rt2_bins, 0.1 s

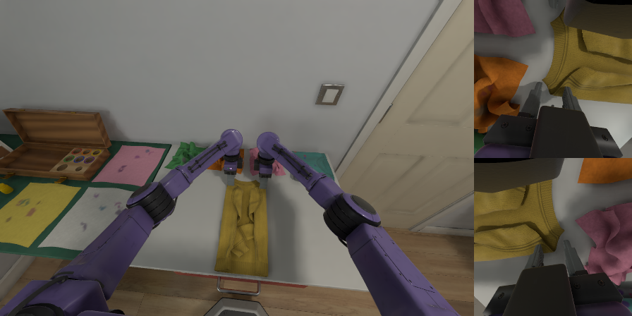R 606 -59 826, -11 0 -99, 99 1 -11, 42. L 607 79 827, -11 0 -99, -99 -2 11, 42. Base. Head 6 46. Camera 131 8 1455, 69 7 -72, 10 -100 0

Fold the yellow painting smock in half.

0 128 129 127 128 128 128 141 128 128 127 128 128 128 140 128 128 128 128 128
